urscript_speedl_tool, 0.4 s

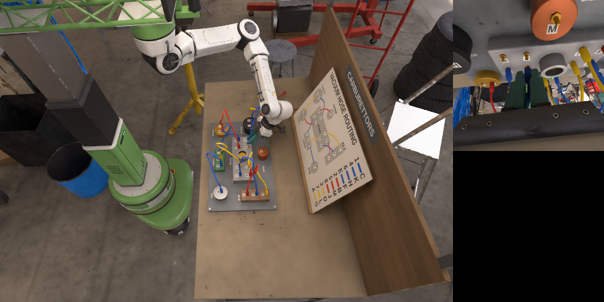R 50 1015 724, -56 82 -8, 14 0 -99, 12. Base. Camera 1125, -5 84 55, 100 7 0

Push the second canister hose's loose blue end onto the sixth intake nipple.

speedl(in_tool([0.017, 0.002, 0.033, 0.00, 0.00, 0.00]), a=5)
rq_move(255)
set_base([0.000, 0.000, 0.000])
